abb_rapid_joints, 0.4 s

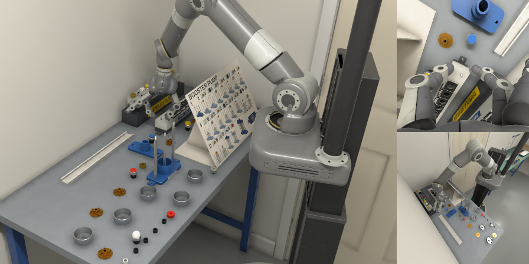R joints 16 48 -24 98 22 49 -80, 546 -301 960, 5 7 -100, 99 12 6, 37, tips 0 -31 176, 30 124 157, 0 29 178, -30 125 156. Torso joints 893. Base. Camera 139 1292 1903, 13 -84 -53, -98 -19 6
MoveAbsJ [16.4,47.8,-23.8,97.7,21.8,49.4,-79.8], vmax, fine, tool0;
g_MoveTo 37.3;
Set_thumb [0.0,-31.4,175.7];
Set_index [30.3,124.5,157.0];
Set_middle [0.0,29.2,177.9];
Set_ring [-30.3,125.1,156.5];
Set_torso [892.5];
Set_base [0.0,0.0,0.0];

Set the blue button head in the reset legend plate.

MoveAbsJ [8.9,49.9,-26.3,100.9,31.8,45.4,-58.7], vmax, fine, tool0;
g_MoveTo 38.0;
Set_thumb [0.0,-31.8,175.8];
Set_index [30.3,124.1,157.6];
Set_middle [0.0,28.7,178.1];
Set_ring [-30.3,124.4,157.3];
Set_base [-0.1,0.0,0.0];
